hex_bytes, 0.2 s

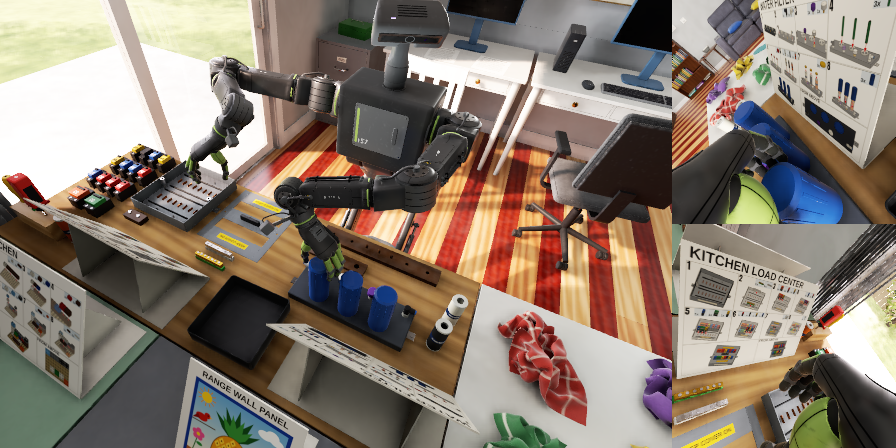R -329 622 765, 0 100 1, -98 0 -22, 58, tips 15 11 124, 21 83 125, 4 84 125, -12 84 122, -27 86 109. L -10 730 535, -1 100 1, -80 -1 60, 70, tips 15 -4 124, 21 -89 125, 4 -88 125, -13 -87 121, -27 -89 109. Base. Camera 891, 4 72 69, 100 -5 0

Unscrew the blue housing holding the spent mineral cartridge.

80080080080080080064A8008008008008008008008008008008008008008008007EF8027FC81A7F6D9D4DE8057F37FF8008008008008008007FE7F3801800800800800800800
